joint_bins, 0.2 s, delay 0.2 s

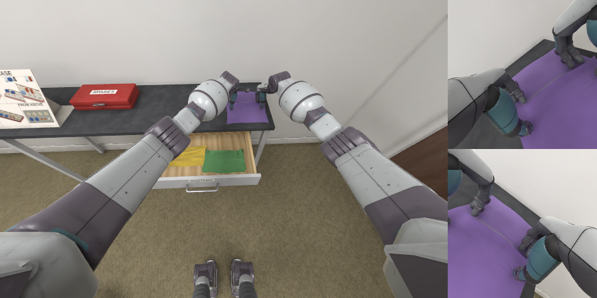R joints 71 26 -47 54 42 -51 13, 953 -264 821, 1 0 -100, 99 11 1, 38, tips 21 25 154, 30 87 154, 6 80 155. L joints 76 -2 -52 40 22 -53 33, 957 -83 821, 2 0 -100, -99 11 -2, 51, tips 21 -18 153, 30 -82 155, 6 -97 155. Torso joints 517. Base. Head -2 56. Camera 157 -2 1477, 56 -2 -83, -4 -100 0

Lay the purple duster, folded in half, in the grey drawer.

127 129 128 130 127 127 129 39 128 130 128 128 128 128 128 125 128 127 129 128 131 127 126 129 14 128 124 127 127 131 127 128 131 127 128 128 128 128 128 128
